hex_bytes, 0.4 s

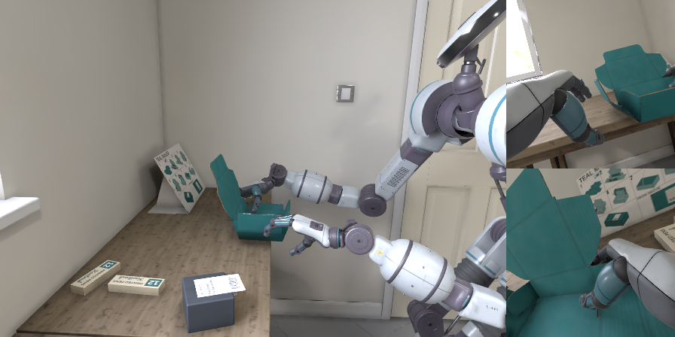R -31 519 1406, -16 51 -84, -97 6 22, 59, tips 21 17 153, 30 94 155, 6 97 154. L 100 495 1046, -63 66 41, 73 69 1, 90, tips 21 -3 153, 30 -113 154, 6 -113 155. Base. Camera 1333, 0 24 97, 100 -1 0

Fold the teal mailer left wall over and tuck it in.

80680380982A8127D29E280383A8007FF7B18008017B18008008008008008008003F6800800800800800800800800800800800800
